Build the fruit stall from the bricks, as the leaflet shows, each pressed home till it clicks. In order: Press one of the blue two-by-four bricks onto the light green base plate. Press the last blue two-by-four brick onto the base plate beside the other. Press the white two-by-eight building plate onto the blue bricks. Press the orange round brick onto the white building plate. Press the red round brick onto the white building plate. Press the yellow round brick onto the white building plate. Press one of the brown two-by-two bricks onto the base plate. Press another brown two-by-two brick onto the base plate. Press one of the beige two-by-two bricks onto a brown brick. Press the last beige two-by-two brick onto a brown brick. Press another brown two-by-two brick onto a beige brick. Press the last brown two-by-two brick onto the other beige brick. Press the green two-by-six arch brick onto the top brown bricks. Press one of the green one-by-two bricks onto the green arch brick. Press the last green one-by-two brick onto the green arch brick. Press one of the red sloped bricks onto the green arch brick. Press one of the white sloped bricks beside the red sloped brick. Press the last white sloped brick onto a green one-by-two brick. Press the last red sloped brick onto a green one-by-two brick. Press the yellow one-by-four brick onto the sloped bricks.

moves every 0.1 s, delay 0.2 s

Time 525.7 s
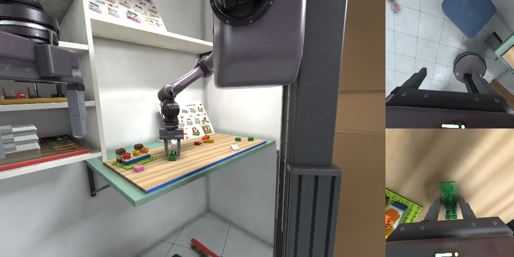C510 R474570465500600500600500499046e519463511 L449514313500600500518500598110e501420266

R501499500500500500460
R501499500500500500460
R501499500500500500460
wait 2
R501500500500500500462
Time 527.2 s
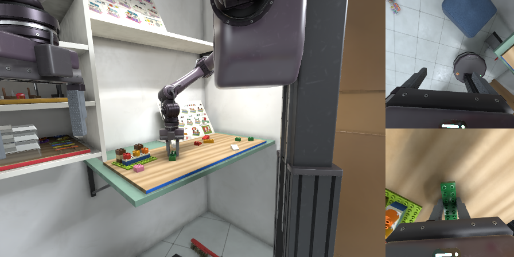C510 R474570465500600500600500499031e519463511 L449514313500600500518500598110e501420266

R480467498500508500500
R464467497500513500500e476490492
R453474495500518500500e466493486
R447483494500520500500e463497482
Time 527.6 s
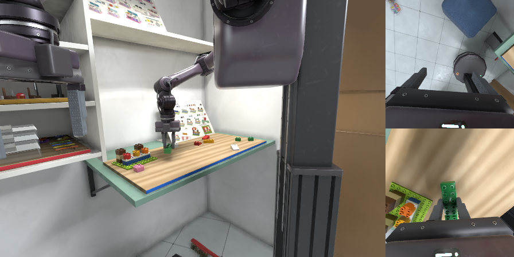C510 R465557465500600500599500487031e516459510 L449514313500600500518500598110e501420266

R445487494500521500500e460498477
R446487495500521500500e460493474
R450488496500519501500e464493473
R455491496500518501500e468492472
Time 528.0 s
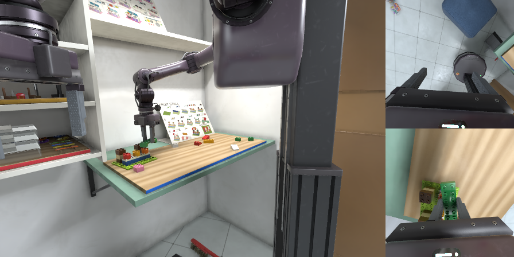C510 R444551463501600499592499460031e503458504 L449514313500600500518500598110e501420266

R468501497500513501500e473493475
R480509499500507501500
R491507500500503501500
hold
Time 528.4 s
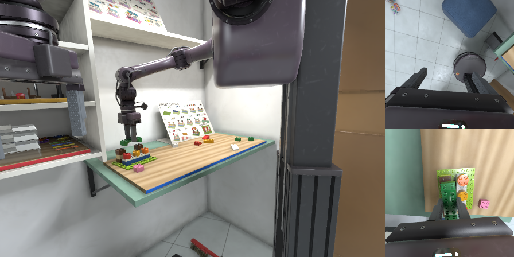C510 R426550461500600500580500440031e489455493 L449514312500600500518500598110e501420265

hold
hold
R502502501500501500500
R502504501
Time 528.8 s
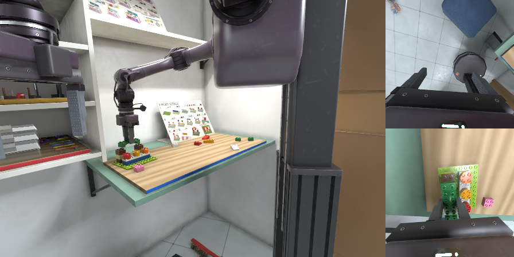C510 R425551461500600500579500438031e487455491 L449514313500600500518500598110e501420265

R502505501
R502504501
R502505501
R502507501
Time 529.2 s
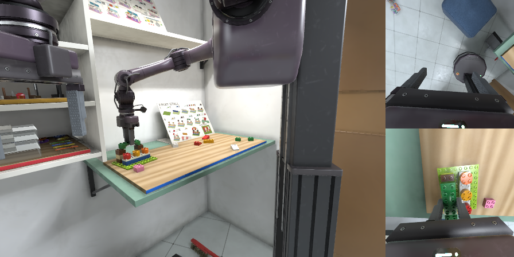C510 R425553461500600500578500438031e487456491 L449514312500600500518500598110e501420265

R502510501
R502513501
hold
hold
